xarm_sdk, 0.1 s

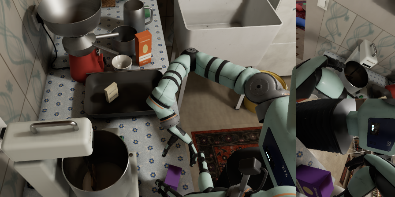R 393 -83 155, 26 62 -74, -92 39 0, 81, tips 13 -8 104, 18 86 105, 3 86 105. L 443 84 463, 20 -89 -40, -85 -37 39, 81, tips 13 10 103, 18 -89 104, 3 -89 105. Camera 525 281 950, -6 -62 -79, -100 9 0
right.set_servo_cartesian([393.0, -83.4, 154.8, -179.8, 41.9, -112.7])
right.set_gripper_position(850)
right.move_thumb(13.2, -7.5, 103.9)
right.move_index(17.9, 86.4, 104.8)
right.move_middle(3.5, 86.3, 105.2)
left.set_servo_cartesian([442.8, 84.0, 463.4, 136.0, -55.9, -27.9])
left.set_gripper_position(850)
left.move_thumb(12.7, 10.3, 103.3)
left.move_index(17.8, -89.0, 104.3)
left.move_middle(3.4, -89.4, 105.3)

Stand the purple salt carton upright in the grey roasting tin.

right.set_servo_cartesian([398.4, -70.5, 134.1, -179.9, 42.0, -112.7])
right.move_thumb(13.3, -8.2, 103.8)
right.move_index(18.0, 86.6, 104.7)
right.move_middle(3.5, 87.0, 105.0)
left.set_servo_cartesian([443.1, 84.1, 463.3, 136.1, -55.9, -28.0])
